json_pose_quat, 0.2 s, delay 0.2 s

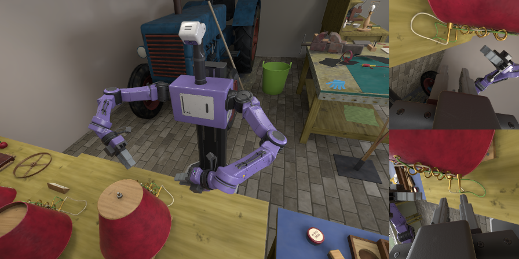R 593 -126 193, 24 70 -68, 3 -70 -71, 22. L 584 106 176, -8 -89 -45, 24 -46 86, 22. Base. Camera 990 383 787, -72 -34 -61, -37 92 -8
{"right": {"position": [0.593, -0.126, 0.193], "rotation": [0.384, -0.915, 0.034, -0.114], "gripper": 0.022}, "left": {"position": [0.584, 0.106, 0.176], "rotation": [0.515, 0.848, 0.081, -0.097], "gripper": 0.022}, "base": [0.000, 0.000, 0.000]}

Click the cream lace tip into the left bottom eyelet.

{"done": true}
